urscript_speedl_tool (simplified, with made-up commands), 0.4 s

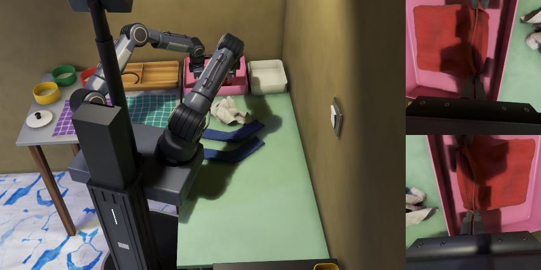R 54 1303 1789, -5 98 21, 0 -21 98, 3. L -86 1304 1787, 5 98 21, 0 21 -98, 3. Base. Camera 1368, -4 68 73, 100 6 0

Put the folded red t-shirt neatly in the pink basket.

right: speedl(in_tool([-0.002, -0.020, 0.042, -0.03, 0.00, 0.00]), a=5)
right: rq_move(251)
left: speedl(in_tool([-0.003, 0.019, 0.040, 0.02, 0.00, 0.00]), a=5)
left: rq_move(252)
set_base([0.000, 0.000, 0.000])
